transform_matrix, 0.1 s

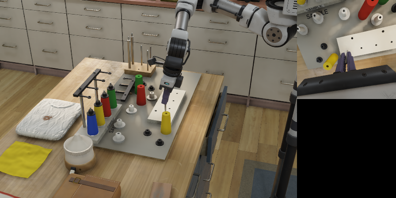R 602 281 102, 18 0 -98, 3 -100 1, 6. Base. Camera 234 1516 897, 28 -80 -52, -95 -33 -1
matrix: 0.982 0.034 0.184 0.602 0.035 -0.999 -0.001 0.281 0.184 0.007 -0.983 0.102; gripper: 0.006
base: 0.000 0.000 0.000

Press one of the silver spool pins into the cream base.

matrix: 0.985 0.033 0.170 0.604 0.033 -0.999 0.004 0.281 0.170 0.002 -0.985 0.082; gripper: 0.000
